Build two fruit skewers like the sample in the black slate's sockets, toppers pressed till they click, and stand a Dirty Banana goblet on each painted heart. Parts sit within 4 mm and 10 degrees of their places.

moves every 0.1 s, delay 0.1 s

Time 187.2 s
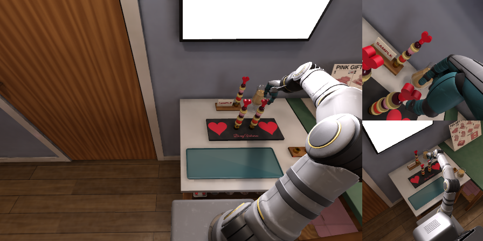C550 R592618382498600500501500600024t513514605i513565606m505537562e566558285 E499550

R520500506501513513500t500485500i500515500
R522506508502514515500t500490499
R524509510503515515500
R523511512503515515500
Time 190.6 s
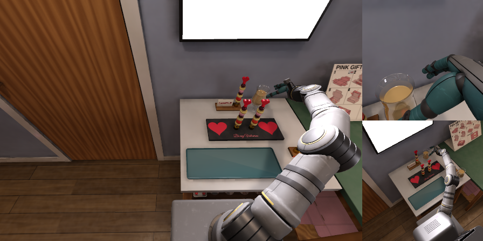C549 R611631409448571548569500573081t512492604i518587605m503586605e582583299 E499550

R487518513
R488516512t500504500i500497500m500496500
R490513509t500506500i500492500m500494500
R492510507m500494500
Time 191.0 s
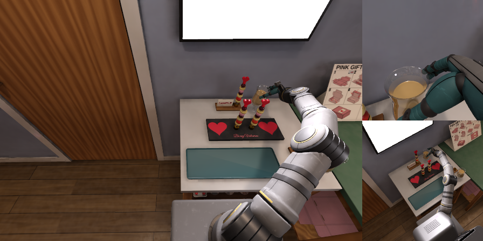C548 R604637422448571547567500574079t513494604i517585605m503585605e580586311 E499550

Rt500505500m500494501
Rm500499500
Rt500506500i500497500m500498500
R500500501t500502500m500498500
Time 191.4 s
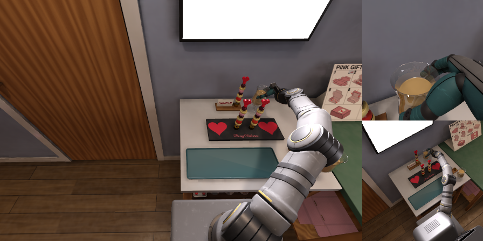C548 R602640424448571548567500574065t513501604i517578605m503578605e580587312 E499550

Rt500505500i500495500m500495500
Rt500505500i500495500m500495500
Ri500495500m500495500
Rt500505500i500495500m500495500
Rt500503500i500498500m500499500
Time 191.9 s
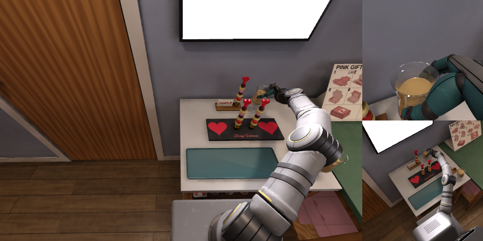C548 R602640424448571548567500574053t513506605i518572605m503573605e580588312 E499550

Rt500510500i500494500m500497500
Rt501516499i500490500m500495500
Rt501517498m500495499
Rt501518498i500489499m500493499
hold
Ri499488499
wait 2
R500491498
R500482496501501500500
R502474490501504500500
R504471482501508500500
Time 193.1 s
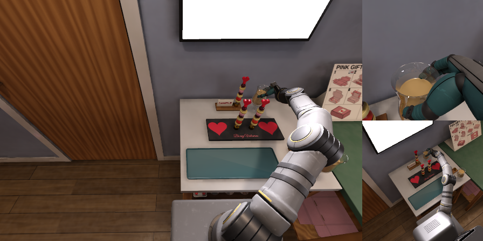C549 R602638424448571548567500574052t511507604i517571605m503573605e579586311 E499550

R508472469500513500500
R511475458500517500500
R513482450500520500500
R513489446499522500500
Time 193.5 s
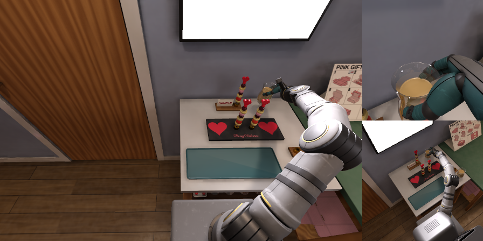C549 R604629415455570555577499564052t511507604i517571605m503573605e577573303 E499550

R513499446499521500500t503517498i500489499
R512507449499520500500
R510514459500516500500
R508516470500512500500
